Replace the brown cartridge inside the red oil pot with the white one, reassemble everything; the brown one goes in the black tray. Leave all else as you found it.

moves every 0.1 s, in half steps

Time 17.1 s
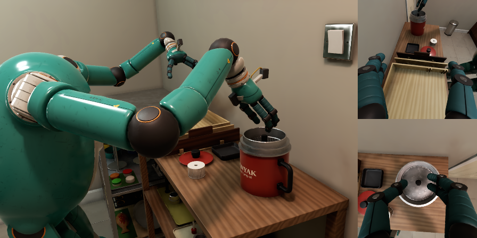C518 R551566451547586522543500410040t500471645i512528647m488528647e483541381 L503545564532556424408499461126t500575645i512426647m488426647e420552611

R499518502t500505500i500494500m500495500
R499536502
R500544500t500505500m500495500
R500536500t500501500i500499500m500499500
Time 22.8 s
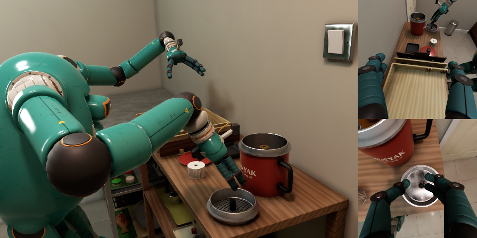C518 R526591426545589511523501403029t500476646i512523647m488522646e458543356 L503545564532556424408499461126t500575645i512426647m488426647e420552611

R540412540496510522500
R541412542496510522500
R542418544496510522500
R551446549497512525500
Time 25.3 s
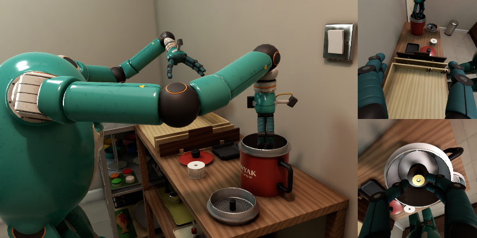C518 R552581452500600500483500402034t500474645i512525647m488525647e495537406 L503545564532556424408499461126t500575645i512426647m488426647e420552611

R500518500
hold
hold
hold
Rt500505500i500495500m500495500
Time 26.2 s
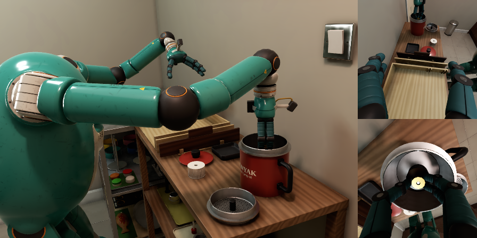C518 R552583452500600500483500402023t500480646i512520647m488519647e495538406 L503545564532556424408499461126t500575645i512426647m488426647e420552611

Rt500505500i500499500m500495500
Rt500504499i500497499m500497499
R500500500t500511496i500491497m500492497
Rt500517492i500485494m500487494
Rt500519491i500484494m500486494
R500500500t500520491i500484494m500485494
R500502500t500519492
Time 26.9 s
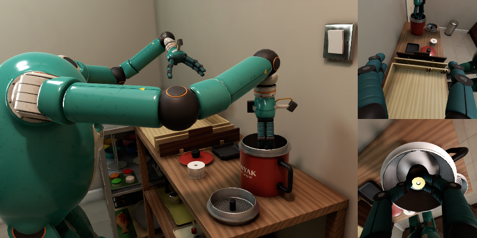C518 R552584452500600500483500402018t500482645i512518646m488517646e495538406 L503545564532556424408499461126t500575645i512426647m488426647e420552611

R500502500500476500500
R498502499500432500500
R498502499500400500500
R498502499499390502500e501490496
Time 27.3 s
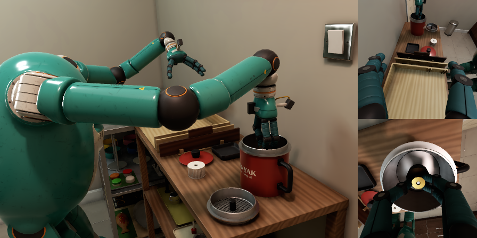C518 R552584452500600500526500403018t500482645i512518646m488516646e494538405 L503545564532556424408499461126t500575645i512426647m488426647e420552611

R498502499499388502500t500517493i500485495m500488496
R498500499500388500500t500519492i500484494m500486495
R498500499500388500500
R498502499500388500500
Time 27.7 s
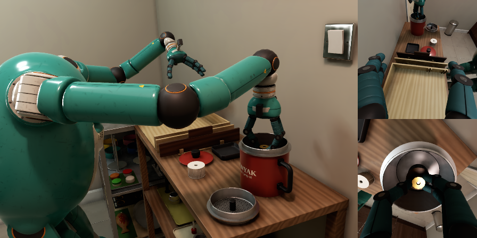C518 R552584451500600500589500454018t500482645i512518646m488517646e494536404 L503545564532556424408499461126t500575645i512426647m488426647e420552611

R500500500500388500500
R500500500499388502500e498490499
R501500498499388502500
R501500498500388500500
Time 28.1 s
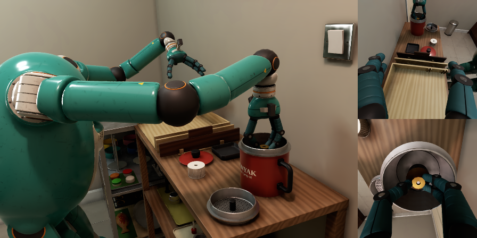C518 R552584451500600500593500536018t500482645i512518646m488517646e494535404 L503545564532556424408499461126t500575645i512426647m488426647e420552611

R501502498500388500500
R501500498499388502500
R501500498499388502500
R501500498500388500500e500490500
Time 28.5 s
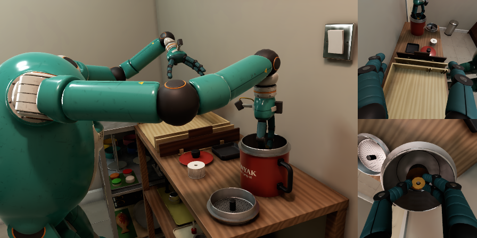C518 R552584451500600500536500593018t500482645i512518646m488517646e494535404 L503545564532556424408499461126t500575645i512426647m488426647e420552611

R501500498500390500500
R503500500499390502500
R502502501499388502500
R502500501500388500500
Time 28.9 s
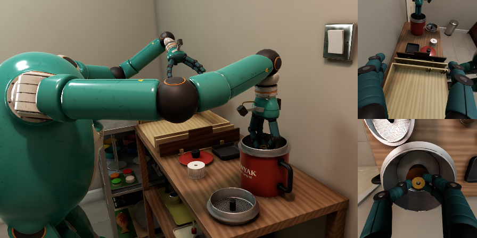C518 R553584451499600500455500590018t500482645i512518646m488516646e494533405 L503545564532556424408499461126t500575645i512426647m488426647e420552610

R502500501500388500500
R502500501500388500500e501492498
R500500503500388500500
R500500503500388500500
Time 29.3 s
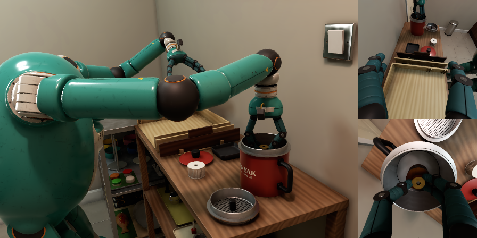C518 R553584451500600500404500527018t500482645i512518646m488516646e495532405 L503545564532556424408499461126t500575645i512426647m488426647e420552611

R502500501500412500500
R502500501500458500500
Rt500516493i500485495m500488496
Rt500513495i500488496m500491497
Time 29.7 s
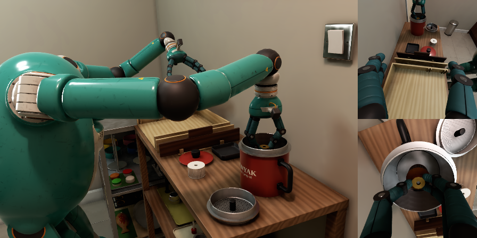C518 R553583451500600500401500488018t500482645i512518647m488517646e495532405 L503545564532556424408499461126t500575645i512426647m488426647e420552611

hold
Rt500507498i500494498m500495499
R500500500t500501500i500499500m500499500
R500498500t500499500i500501500m500501500
Rt500498500i500502500m500502500
R500498500500524500500t500497499i500503499m500504499
R501498498501568498500
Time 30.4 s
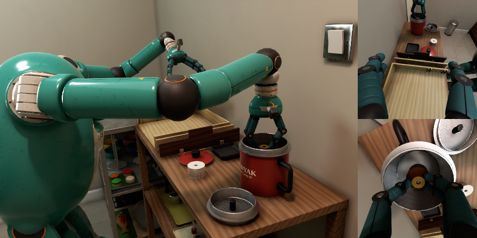C518 R553583451500600500400500502025t500479645i512521647m488520646e495532405 L503545564532556424408499461126t500575645i512426647m488426647e420552611

R500500497501600498500i500502500e500498497
R500502497500610500500t500498500m500502500
R500500497500610500500
R498502499500610500500m500501501
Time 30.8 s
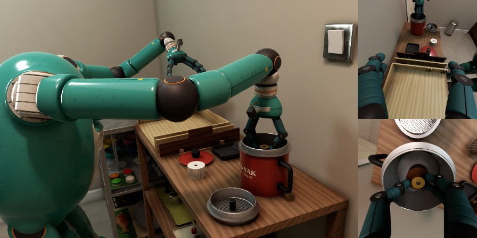C518 R553583451500600500432500574028t500477645i512523647m488522646e494533404 L503545564532556424408499461126t500575645i512426647m488426647e420552610

R498500499500612500500
R497500500500612500500e501500498
R497500500500612500500
R497500500500612500500
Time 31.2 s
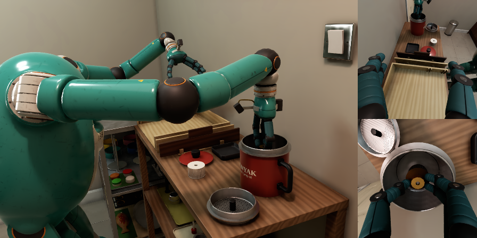C518 R552583451500600500510500600029t500477645i512523647m488523647e494533404 L503545564532556424408499461126t500575645i512426647m488426647e420552611

R498498499500612500500
R497502500500610500500
R499502502501610498500e500500497
R499500502501612498500
